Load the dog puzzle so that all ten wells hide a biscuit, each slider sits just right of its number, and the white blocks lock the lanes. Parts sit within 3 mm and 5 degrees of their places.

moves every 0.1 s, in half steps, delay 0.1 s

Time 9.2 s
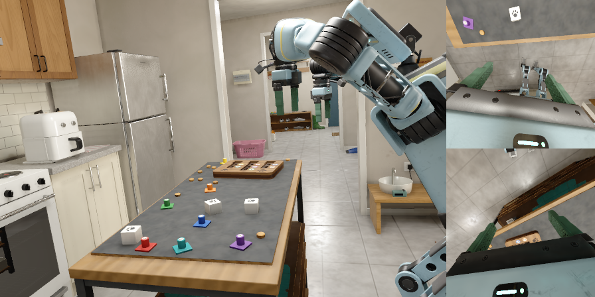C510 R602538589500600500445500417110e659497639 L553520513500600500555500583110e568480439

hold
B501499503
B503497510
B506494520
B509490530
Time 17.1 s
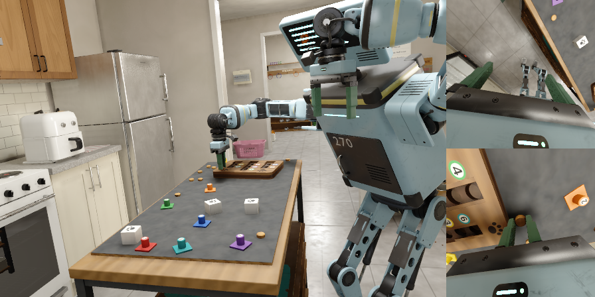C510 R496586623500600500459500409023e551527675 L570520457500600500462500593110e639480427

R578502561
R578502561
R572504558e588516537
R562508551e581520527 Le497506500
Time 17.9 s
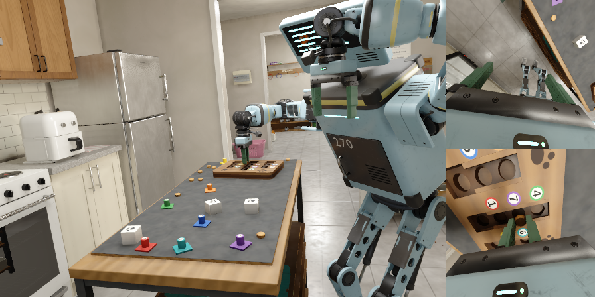C510 R523589644500600500459500409023e584533691 L570520457500600500462500593110e639480426

R500500500
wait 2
R500510500
R501520499
R501526499
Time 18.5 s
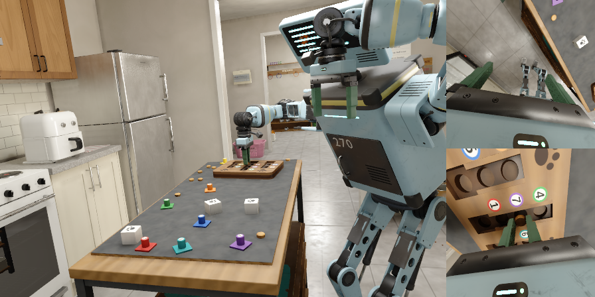C510 R523590645500600500459500409023e585533691 L570520457500600500462500593110e639480426

R500528500
R500522500
R500512500499500501506
hold
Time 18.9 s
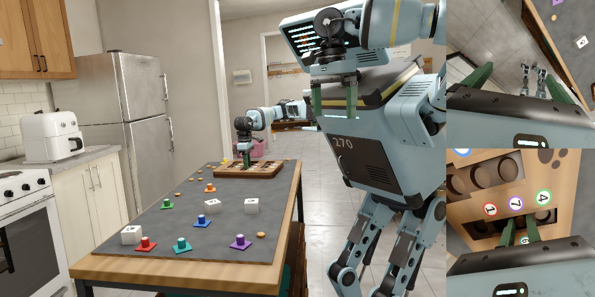C510 R524595645500600500459500409023e584532691 L570520457500600500462500593110e639480426

hold
hold
R500498500
R500484500
R496468499
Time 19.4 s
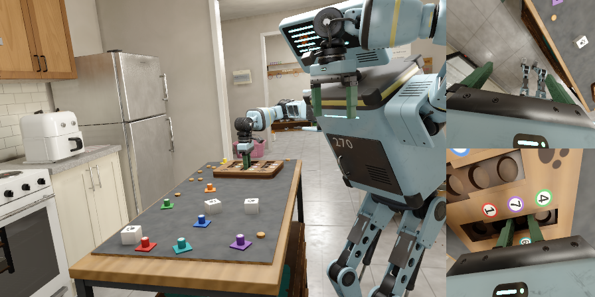C510 R524596645500600500459499409029e585532691 L570520457500600500462500593110e639480426

R479464496
R458472492
R433482485
R415490480501502499509
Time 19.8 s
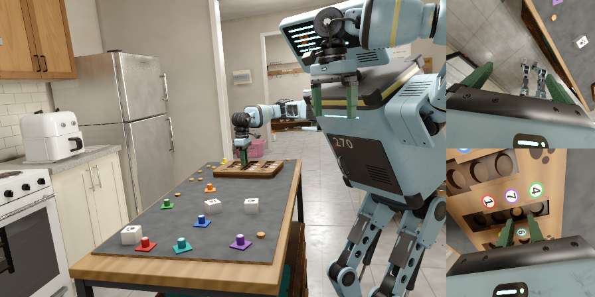C510 R519589644500600499459499409029e581532690 L570520457500600500462500593110e639480426

R407496480
R407500480
R407500480e422486459
R405500479e421482452
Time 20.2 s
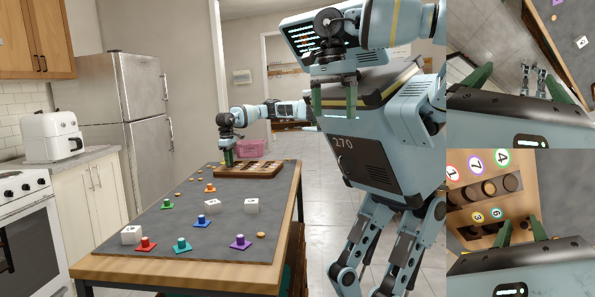C510 R502588640501600500458500409038e563530683 L570520457500600500462500593110e639480426

R405500479e428486448
R408502482e429488444
R414502482e436490442
R424500483
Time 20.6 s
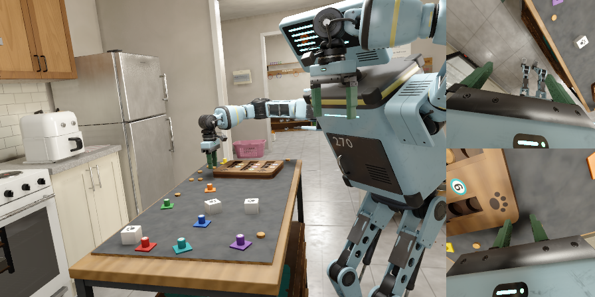C510 R480588635501600500458500409038e547526671 L570520457500600500462500593110e639480426

R442504487
R460504492
R480504497
hold
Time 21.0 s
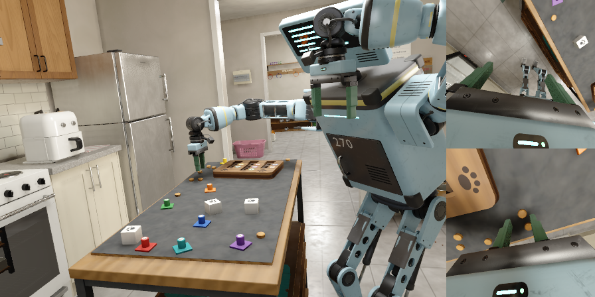C510 R467588632501600500458500409038e537526661 L570520457500600500462500593110e639480426

hold
hold
R499516501
R499534501
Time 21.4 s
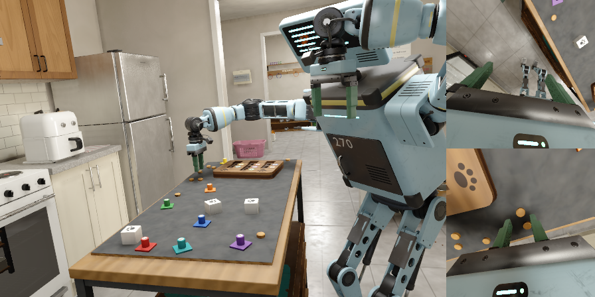C510 R466588632500600500458500409038e537526661 L570520457500600500462500593110e639480426

R500548503
R501550501
R501538499
R500520497
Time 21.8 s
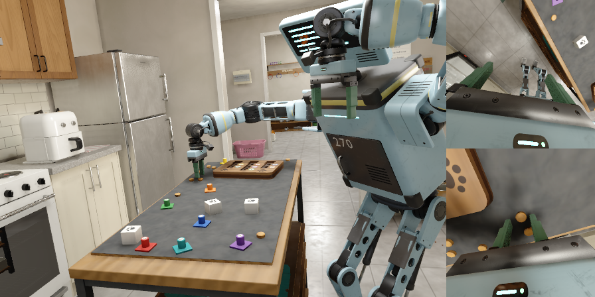C510 R466596633500600500458500409038e536529660 L570520457500600500462500593110e639480426

R500508500
hold
hold
R500500500500500500482
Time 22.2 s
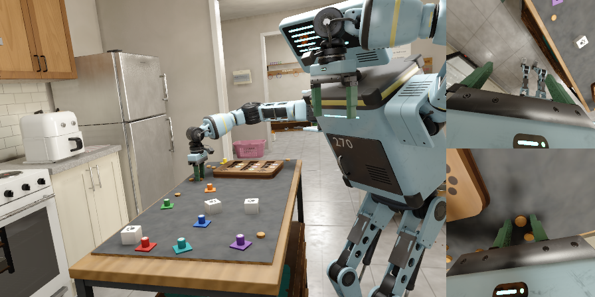C510 R466600633500600500458500409038e536530660 L570520457500600500462500593110e639480426

hold
hold
hold
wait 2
R500496500
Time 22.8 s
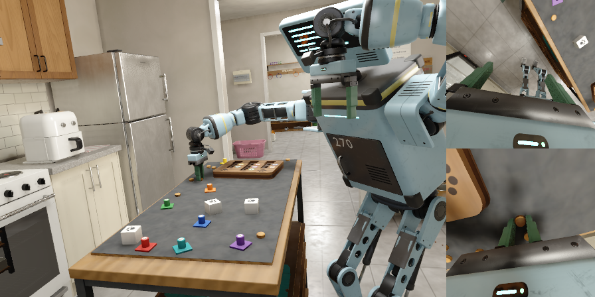C510 R466600633500600500458500409023e536530660 L570520457500600500462500593110e639480426

R500480500
R500460500
R500452500
R503452503
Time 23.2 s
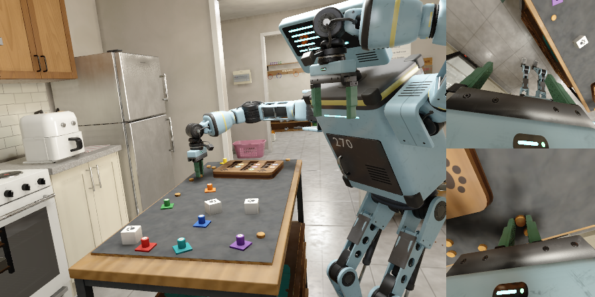C510 R466595633500600500458500409023e536529660 L570520457500600500462500593110e639480426

R521462513
R544472527
R569482541
R586490549
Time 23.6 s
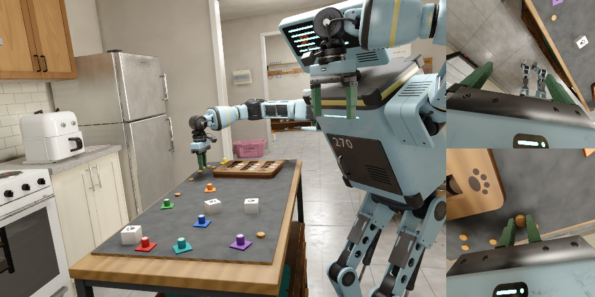C510 R472587636500600500458500409023e541527666 L569520457500600500462500593110e639480426

R595496552
R595500552
R588504548
R578508544
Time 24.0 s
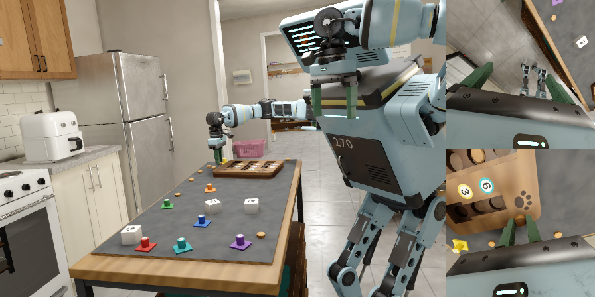C510 R492586647500600500458500409023e559529681 L570520457500600500462500593110e639480426

R558514532
R537516523
R518510510
R506504503
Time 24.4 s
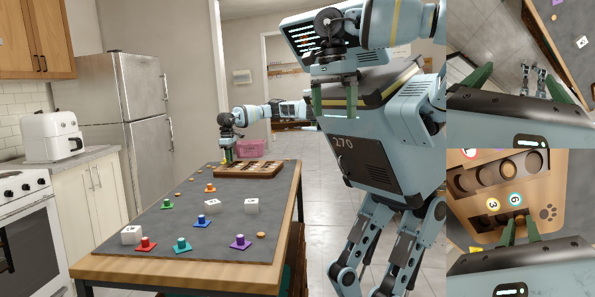C510 R503589654500600500458500409023e572531687 L570520457500600500462500593110e639480426

hold
hold
R500510500
R500518500
R500526500
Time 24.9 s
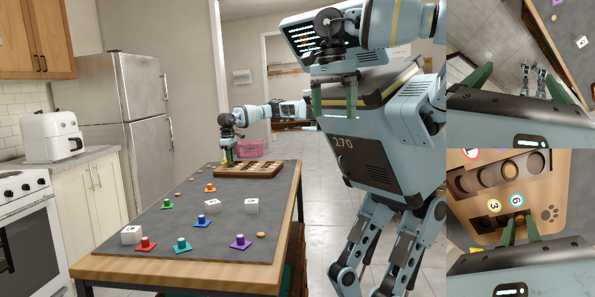C510 R504590654500600500458500409023e573531687 L570520457500600500462500593110e639480426

R500528500
R500522500
R500512500499498501503
hold
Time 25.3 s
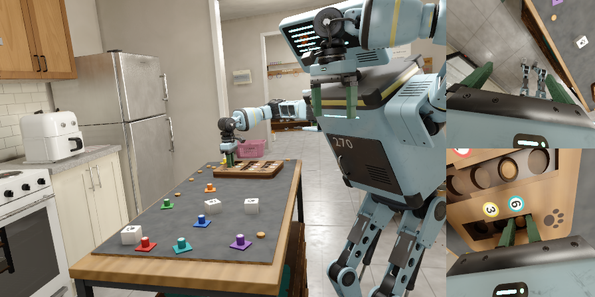C510 R504595654500600500458500409023e572531687 L570520457500600500462500593110e639480426

R500498500500500500500
R500482500
R496468499
R477466492
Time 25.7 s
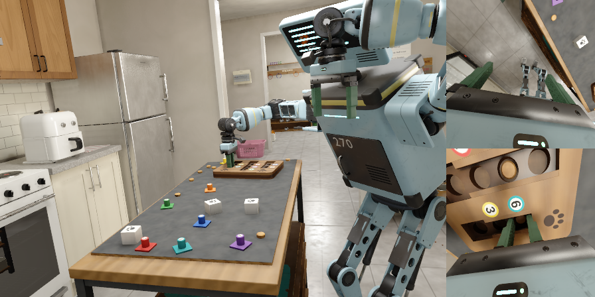C510 R504594654500600500459500409026e572531687 L570520457500600500462500593110e639480426

R456472482
R432482472
R412492466501500499512e416486456
R404498461e412482446
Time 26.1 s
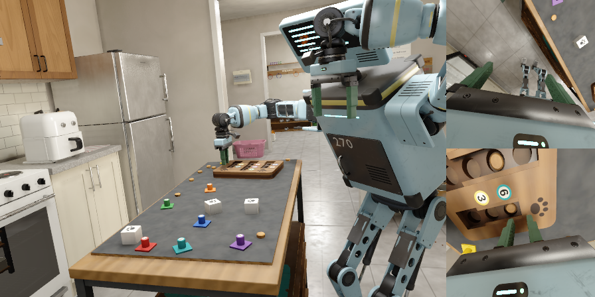C510 R495588650500600499459499409026e564530684 L570520457500600500462500593110e639480426

R404498461e415482438
R407500463e421488432
R405500462e423490424
R411502465
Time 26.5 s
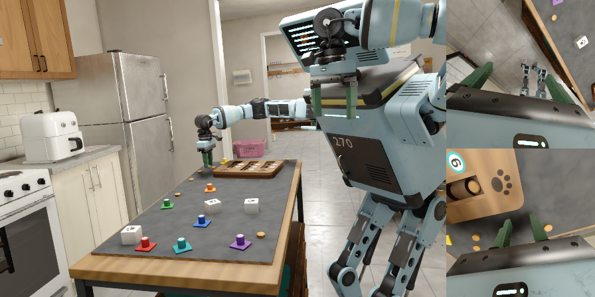C510 R477588643501600500459500409038e545526670 L570520457500600500462500593110e639480426

R422504471
R441504478
R459504485
R479502493
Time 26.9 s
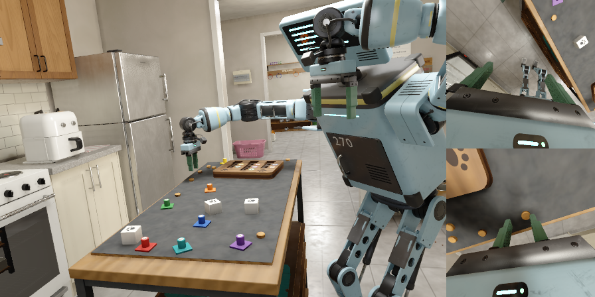C510 R458588636501600500459500409038e532526653 L569520457500600500462500593110e639480426

hold
R500500500
hold
R500504500
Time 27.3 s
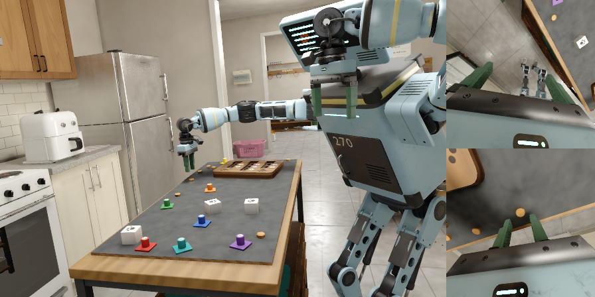C510 R455588635501600500459500409038e530527650 L570520457500600500462500593110e639480426

R500516503
R500532503
R500546500
R500550500
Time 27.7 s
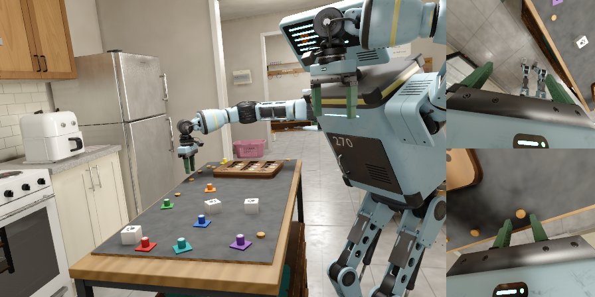C510 R455592635500600500459500409038e530528650 L570520457500600500462500593110e639480426

R500538500
R500522500
hold
hold
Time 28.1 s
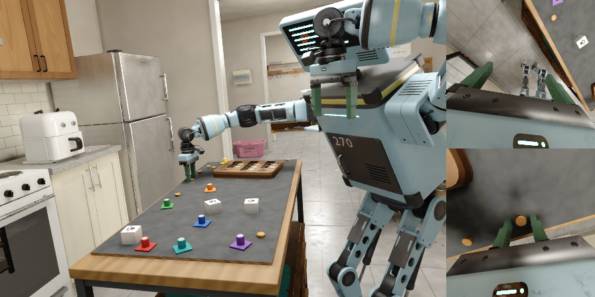C510 R455600635500600500459500409038e529532649 L570520457500600500462500593110e639480426

R500500500501500501482
R500500500
hold
hold
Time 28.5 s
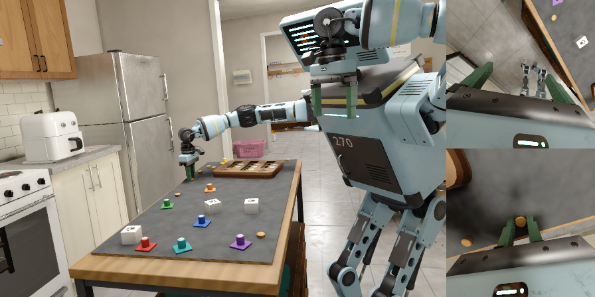C510 R455600635500600500459500409023e529532649 L570520457500600500462500593110e639480426

R500498500
R500492500
R501482501
R508462503
